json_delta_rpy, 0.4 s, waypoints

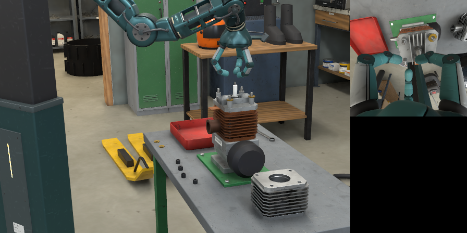R 379 -398 292, -3 3 -100, -98 -22 2, 32, tips 0 -24 136, 21 12 137, -21 12 136. Base. Camera -1030 -1163 664, 78 55 -30, 57 -82 -3

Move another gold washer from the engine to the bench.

{"arm": {"position": {"x": -18.8, "y": -68.3, "z": -25.0}, "rotation": {"roll": -1.7, "pitch": -1.4, "yaw": -1.5}, "thumb": {"thumb_x": 0.0, "thumb_y": 0.1, "thumb_z": 0.0}, "index": {"index_x": 0.1, "index_y": 0.0, "index_z": -0.1}, "middle": {"middle_x": 0.2, "middle_y": -0.2, "middle_z": -0.1}}}
